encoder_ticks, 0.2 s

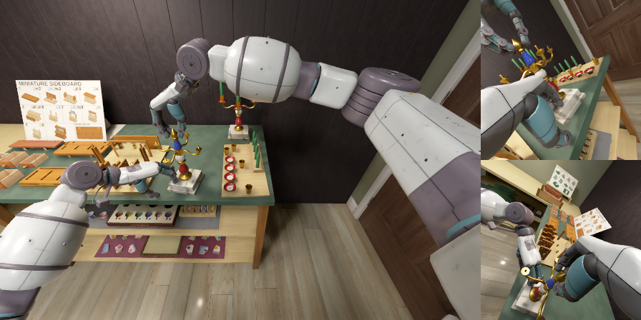R joints 119 40 -82 96 87 -62 7, 793 -46 250, 0 -1 -100, 64 77 0, 24, tips 21 35 153, 34 80 155, 9 80 154. L joints 65 28 -31 94 79 -65 -42, 769 41 42, 13 -34 -93, -29 89 -36, 61, tips 22 -17 153, 30 -99 155, 6 -99 154. Torso joints 421. Base. Head -24 40. Camera 216 -35 564, 71 -32 -63, -41 -91 0
3400,2502,1115,3142,3033,1347,2126,24,21,35,153,34,80,155,9,80,154,2785,2366,1699,3114,2947,1303,1570,61,22,-17,153,30,-99,155,6,-99,154,421,0,0,2048,1773,2498

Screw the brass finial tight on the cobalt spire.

3358,2472,1173,3049,3195,1294,1790,24,21,35,153,34,80,155,9,80,154,2790,2364,1686,3097,2936,1292,1576,58,22,-17,153,30,-99,155,6,-92,155,422,0,0,2048,1773,2498
